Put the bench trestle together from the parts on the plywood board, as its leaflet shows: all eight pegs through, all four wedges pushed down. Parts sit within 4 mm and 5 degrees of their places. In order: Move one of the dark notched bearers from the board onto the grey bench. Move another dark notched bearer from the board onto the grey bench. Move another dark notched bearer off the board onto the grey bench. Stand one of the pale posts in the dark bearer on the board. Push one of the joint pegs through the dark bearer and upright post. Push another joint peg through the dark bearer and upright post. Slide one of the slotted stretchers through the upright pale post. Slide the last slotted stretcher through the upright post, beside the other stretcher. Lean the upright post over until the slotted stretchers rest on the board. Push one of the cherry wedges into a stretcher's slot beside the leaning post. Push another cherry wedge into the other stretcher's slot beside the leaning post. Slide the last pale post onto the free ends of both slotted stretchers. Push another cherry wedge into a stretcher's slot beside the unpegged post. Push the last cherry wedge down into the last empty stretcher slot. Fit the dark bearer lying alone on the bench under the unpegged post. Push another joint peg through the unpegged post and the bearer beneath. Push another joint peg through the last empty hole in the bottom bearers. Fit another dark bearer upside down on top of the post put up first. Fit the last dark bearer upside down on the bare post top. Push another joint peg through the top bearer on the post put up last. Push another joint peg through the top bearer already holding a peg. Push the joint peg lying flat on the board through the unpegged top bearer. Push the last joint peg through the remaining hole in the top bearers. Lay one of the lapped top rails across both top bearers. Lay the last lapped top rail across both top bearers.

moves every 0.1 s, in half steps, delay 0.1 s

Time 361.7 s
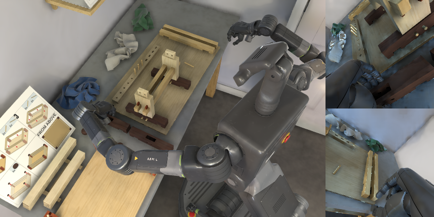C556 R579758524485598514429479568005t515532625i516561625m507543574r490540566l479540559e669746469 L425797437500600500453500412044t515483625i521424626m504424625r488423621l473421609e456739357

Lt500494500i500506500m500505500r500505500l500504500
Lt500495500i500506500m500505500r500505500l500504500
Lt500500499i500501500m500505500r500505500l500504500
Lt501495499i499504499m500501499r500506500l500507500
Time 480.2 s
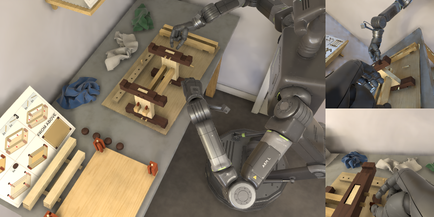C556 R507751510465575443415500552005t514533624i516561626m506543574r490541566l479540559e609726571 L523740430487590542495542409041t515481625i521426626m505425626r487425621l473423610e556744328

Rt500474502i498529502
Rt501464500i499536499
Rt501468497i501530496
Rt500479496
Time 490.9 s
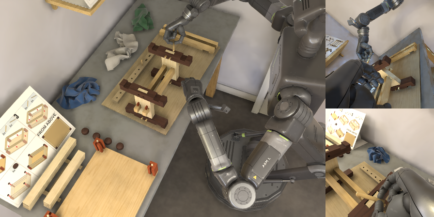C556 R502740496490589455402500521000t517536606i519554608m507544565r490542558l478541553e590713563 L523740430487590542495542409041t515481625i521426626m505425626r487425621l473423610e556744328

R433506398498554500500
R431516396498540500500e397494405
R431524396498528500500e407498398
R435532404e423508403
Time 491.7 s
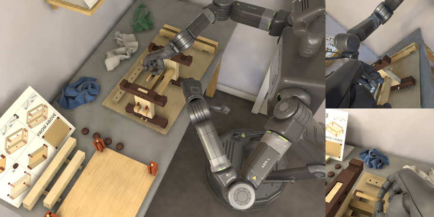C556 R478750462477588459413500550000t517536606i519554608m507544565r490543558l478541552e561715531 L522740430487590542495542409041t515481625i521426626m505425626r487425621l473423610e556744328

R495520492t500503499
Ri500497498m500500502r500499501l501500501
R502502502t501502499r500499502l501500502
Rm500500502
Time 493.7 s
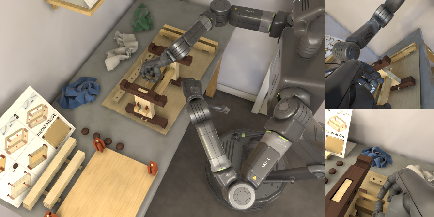C556 R476754458478590463413500549000t518536606i519554608m507544568r490542560l479541554e558716526 L523740430487590542495542409041t515481625i521426626m505425626r487425621l473423610e556744328

hold
R502498500
hold
R502498500
R502498500
R500498498
R500498498
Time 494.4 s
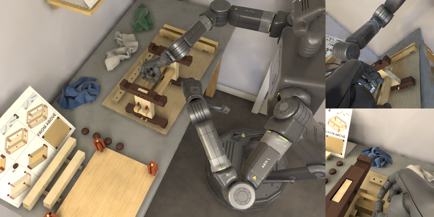C556 R476754458478590463413500549000t518536606i519554608m507544568r490542560l479541554e558716526 L523740430487590542495542409041t515481625i521426626m505425626r487425621l473423610e556744328

R500498496
hold
R500498498
R500498498
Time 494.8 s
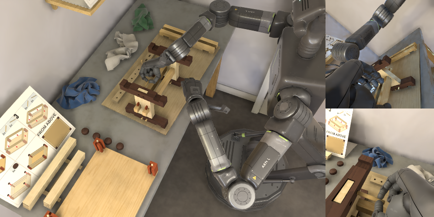C556 R475754457478590463413500549000t518536606i519554608m507544568r490542560l479541554e558716525 L522740430487590542495542409041t515481625i521426626m505425626r487425621l473423610e556744328

hold
R502496498
R502496498
R500496498
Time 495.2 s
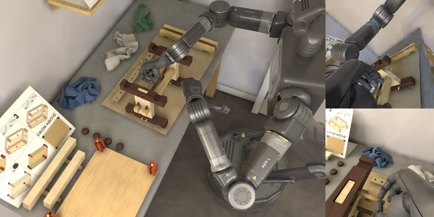C556 R475754457479590463413500549000t518536606i519554608m507544568r490542560l479541554e558716524 L522740430487590542495542409041t515481625i521426626m505425626r487425621l473423610e556744328

hold
hold
hold
R502498500
R502498496
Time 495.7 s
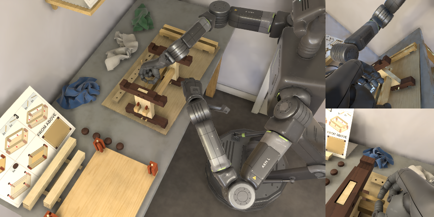C556 R474754456478590463413500549000t518536606i519554608m507544568r490542560l479541554e557716524 L522740430487590542495542409041t515481625i521426626m505425626r487425621l473423610e556744328

R500498494
R497498492
R495498490
R497498490
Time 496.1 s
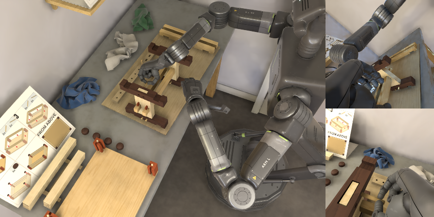C556 R473754454479590463413500549000t518536606i519554608m507544568r490542560l479541554e557716522 L523740430487590542495542409041t515481625i521426626m505425626r487425621l473423610e556744328

R497496490
R497496492
R495496490t499503499r500500501l500500501
R495498490
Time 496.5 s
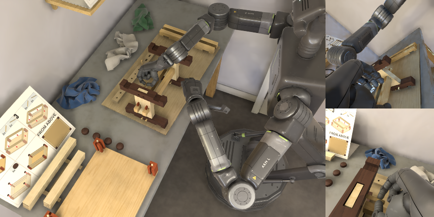C556 R472754452479590463413500549000t518536606i519554608m507544568r490542560l479541554e556716519 L523740430487590542495542409041t515481625i521426626m505425626r487425621l473423610e556744328

R497498490
R497498490
R497498490
R497498490e497492488
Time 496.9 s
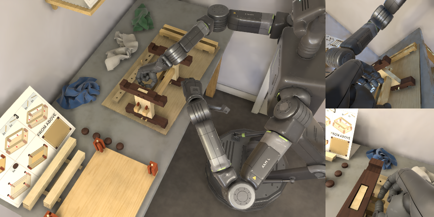C556 R471754450478590463413500549000t517536606i519554608m507544568r490542561l478540555e555716517 L522740430487590542495542409041t515481625i521426626m505425626r487425621l473423610e556744328

R497498492
R497496492
R500498494
hold
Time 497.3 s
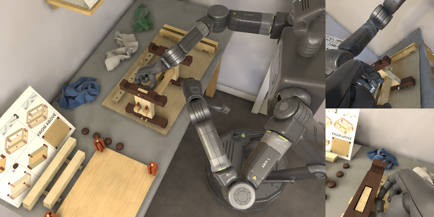C556 R470754448479590462413500549000t517536606i519554608m507544568r490542561l478540555e555715515 L523740430487590542495542409041t515481625i521426626m505425626r487425621l473423610e556744328

hold
hold
R502498502t500501499i500498499
Rt500499500i500499500
Ri500501500
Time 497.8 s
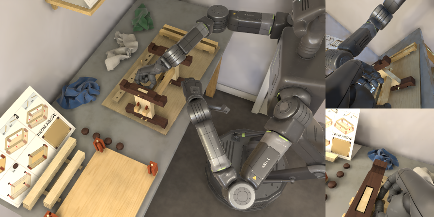C556 R470754448478590463413500549000t517536606i519554608m507544568r490542561l478540555e555715515 L523740430487590542495542409041t515481625i521426626m505425626r487425621l473423610e556744328

Rt500498500i500502500
Rt500498501i500503500
Rt500497500i500503500
Rt500497500i499506500m500500502r500500502l500500501
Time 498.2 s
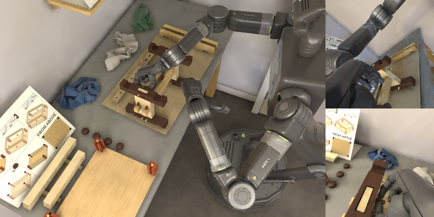C556 R470754448479590463413500549002t517533607i519557608m507544568r490542561l478540555e555715515 L522740430487590542495542409041t515481625i521426626m505425626r487425621l473423610e556744328

Rt500499500m500500504l500500502
Rm500500505r500500502
Rm500499503r500500502l500500502
Rm500500502
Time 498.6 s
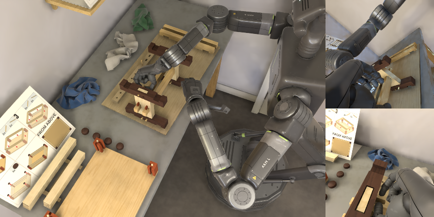C556 R470754448478590463413500549005t517532607i518562608m507543573r490542564l478540557e555715515 L523740430487590542495542409041t515481625i521426626m505425626r487425621l473423610e556744328

Rr500500502
Rr500499501
Rr500499501l501499501
R504496506t501500500r500499501
R509496511
R511494517l500499501
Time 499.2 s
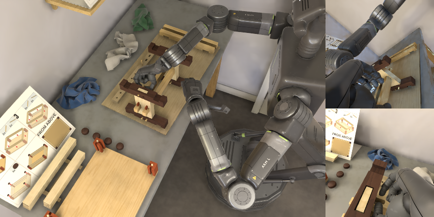C556 R471754449478590463413500549006t518532607i518562608m507544574r490540566l479539559e555715516 L522740430487590542495542409041t515481625i521426626m505425626r487425621l473423610e556744328

R513494521
R511494521
R511494517
hold
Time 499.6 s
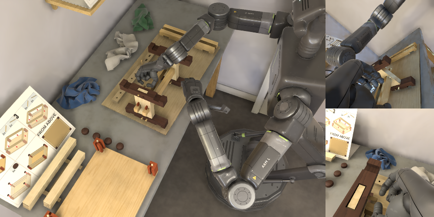C556 R472754453478590463413500549006t518532607i518562608m507544574r490540566l478539560e556715520 L523740430487590542495542409041t515481625i521426626m505425626r487425621l473423610e556744328

hold
R504496502
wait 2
R502498502
Rt500497504i499505505
Rt500487514i497518515
